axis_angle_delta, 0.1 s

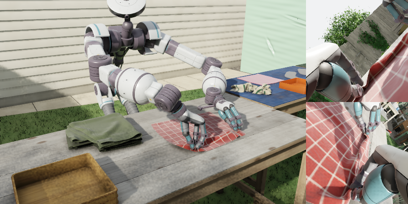R 1001 -121 826, 21 -1 -98, 7 100 0, 0, tips 19 47 153, 29 62 154, 6 62 153. L 976 150 827, 71 0 -71, -66 34 -67, 0, tips 22 -52 151, 30 -68 155, 6 -63 153. Base. Camera 1803 -798 1383, -81 48 -33, 52 86 -2

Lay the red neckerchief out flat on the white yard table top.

right position: 0.0 -0.3 0.0; thumb: 0.2 -0.6 -0.2; index: 0.0 1.1 0.0; middle: 0.0 1.9 0.2
left position: 0.3 -0.1 0.2; gripper: 0.1; thumb: -0.1 0.8 -0.1; index: 0.0 -0.8 -0.2; middle: 0.0 -1.3 0.1
base: 0.0 0.0 0.0
